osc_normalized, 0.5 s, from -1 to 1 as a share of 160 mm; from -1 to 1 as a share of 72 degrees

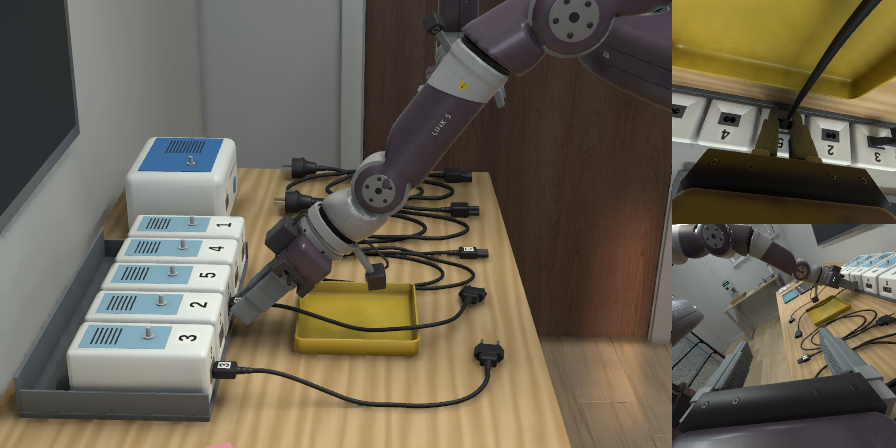R 257 -274 178, 44 89 -14, 82 -46 -33, 94. L 660 -63 38, 64 -30 -71, 42 91 0, 19. Camera 998 989 622, -36 -84 -40, -92 39 1

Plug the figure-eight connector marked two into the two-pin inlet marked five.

[-0.008, 0.006, 0.002, 0.000, 0.000, 0.000, -1.00, -0.017, 0.009, 0.005, 0.000, 0.000, 0.000, -0.06]
